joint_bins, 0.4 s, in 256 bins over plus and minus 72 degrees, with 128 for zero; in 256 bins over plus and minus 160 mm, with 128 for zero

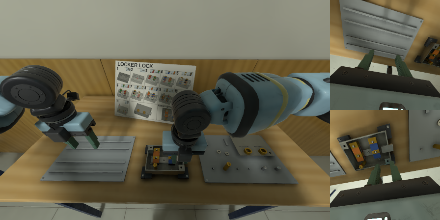R joints 133 23 -98 120 100 -81 95, 382 -49 83, 0 0 -100, 0 -100 0, 28. L joints 126 60 -85 125 100 -98 66, 411 261 125, 0 0 -100, 0 -100 0, 60. Torso joints 379. Base. Head 0 40. Camera 209 0 441, 76 0 -64, 0 -100 0

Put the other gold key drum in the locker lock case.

128 160 127 143 126 123 112 64 128 128 128 128 128 128 128 139 128 128 128 128 128 128
